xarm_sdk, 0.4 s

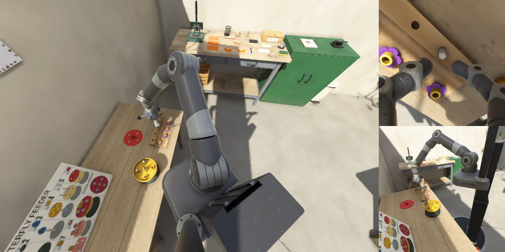R 625 59 96, 0 0 -100, 100 0 0, 24, tips 0 -24 176, 30 124 157, 0 23 178, -30 124 157. Base. Camera -1 120 943, 46 -28 -85, -52 -85 0
arm.set_servo_cartesian([625.5, 58.7, 95.7, -179.9, 0.1, 90.2])
arm.set_gripper_position(131)
arm.move_thumb(0.0, -24.3, 176.2)
arm.move_index(30.3, 124.4, 157.2)
arm.move_middle(0.0, 22.5, 178.2)
arm.move_ring(-30.3, 124.5, 157.2)
base.move(0.0, 0.0, 0.0)

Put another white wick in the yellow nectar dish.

arm.set_servo_cartesian([627.2, 57.6, 63.4, -180.1, 0.2, 90.2])
arm.set_gripper_position(75)
arm.move_thumb(0.0, -18.3, 176.1)
arm.move_index(30.3, 124.5, 157.2)
arm.move_middle(0.0, 17.5, 178.2)
arm.move_ring(-30.3, 124.4, 157.3)
base.move(0.2, 0.0, 0.0)
